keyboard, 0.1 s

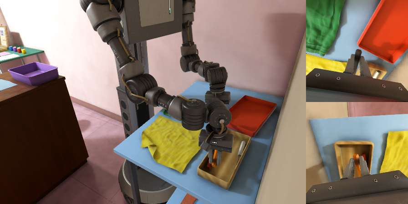R 196 556 513, 5 100 -3, -91 6 42, 16. L 294 548 806, 10 99 -7, 87 -13 -47, 16. Base. Camera 623, -3 49 87, 100 7 0

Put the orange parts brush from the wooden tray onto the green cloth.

R> a4 r1 w22 e1 x16 L> a8 f1 w23 e1 x16
